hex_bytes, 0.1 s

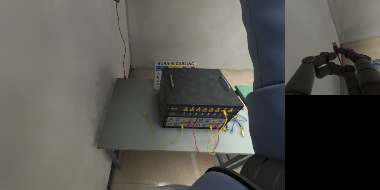R -176 125 918, -16 50 85, 93 37 -4, 0, tips 0 0 169, 15 25 179, -15 -24 120. Base. Head -14 46. Camera 1742, 0 73 69, 100 0 0

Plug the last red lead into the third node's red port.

70384C88C7EA7BF7EFFFF800800800800800800800800800800800800800800
